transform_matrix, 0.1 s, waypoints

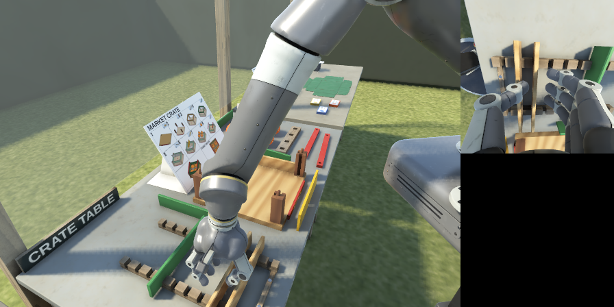R 109 541 93, 5 6 -100, 54 84 8, 32, tips 0 -29 176, 30 26 178, 0 26 178, -30 26 178. Base. Camera -323 556 677, 86 -9 -51, -12 -99 -2
matrix: -0.841 0.538 0.046 0.109 0.540 0.839 0.064 0.541 -0.004 0.079 -0.997 0.093; gripper: 0.032; thumb: 0.000 -0.029 0.176; index: 0.030 0.026 0.178; middle: 0.000 0.026 0.178; ring: -0.030 0.026 0.178
base: 0.000 0.000 0.000

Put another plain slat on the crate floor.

matrix: -0.842 0.538 0.046 0.109 0.540 0.839 0.064 0.540 -0.004 0.079 -0.997 0.087; gripper: 0.026; thumb: 0.000 -0.024 0.176; index: 0.030 0.021 0.178; middle: 0.000 0.021 0.178; ring: -0.030 0.021 0.178
